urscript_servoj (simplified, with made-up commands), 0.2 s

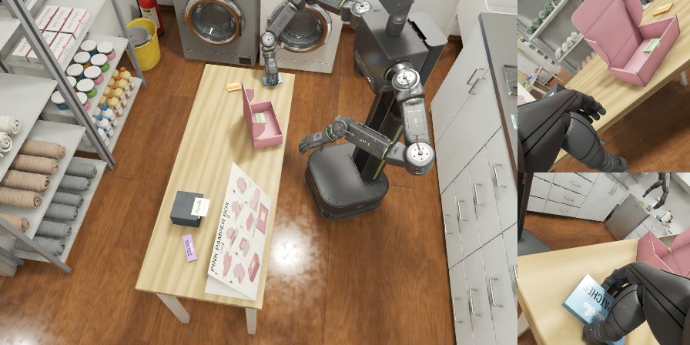R joints 79 68 -114 92 130 -47 -92, 423 -309 13, -1 0 -100, 3 100 0, 50, tips 13 8 104, 18 70 105, 3 71 105, -11 70 102, -23 68 92. L joints 64 78 -81 135 47 -54 48, 421 227 133, 1 0 -100, -94 35 -1, 66, tips 13 0 105, 18 -78 105, 3 -78 105, -10 -79 102, -23 -80 90. Torso joints 784. Base. Camera 888 1046 1448, -14 -50 -86, -96 27 1
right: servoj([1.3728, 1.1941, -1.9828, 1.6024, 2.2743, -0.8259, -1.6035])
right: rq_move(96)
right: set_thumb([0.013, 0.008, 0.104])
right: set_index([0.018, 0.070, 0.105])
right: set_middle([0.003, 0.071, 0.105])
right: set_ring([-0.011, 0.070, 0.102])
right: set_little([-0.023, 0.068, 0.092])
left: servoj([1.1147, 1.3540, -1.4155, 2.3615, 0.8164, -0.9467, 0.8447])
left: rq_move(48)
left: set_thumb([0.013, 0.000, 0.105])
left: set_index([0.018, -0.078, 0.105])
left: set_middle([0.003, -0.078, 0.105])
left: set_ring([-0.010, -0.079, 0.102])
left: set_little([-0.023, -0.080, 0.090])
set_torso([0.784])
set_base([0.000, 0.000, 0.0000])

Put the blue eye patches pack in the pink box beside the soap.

right: rq_move(144)
right: set_thumb([0.013, 0.021, 0.104])
right: set_index([0.018, 0.062, 0.104])
right: set_middle([0.003, 0.065, 0.104])
right: set_ring([-0.011, 0.068, 0.102])
right: set_little([-0.023, 0.066, 0.092])
left: set_thumb([0.012, -0.001, 0.105])
left: set_middle([0.003, -0.079, 0.105])
left: set_ring([-0.011, -0.079, 0.102])
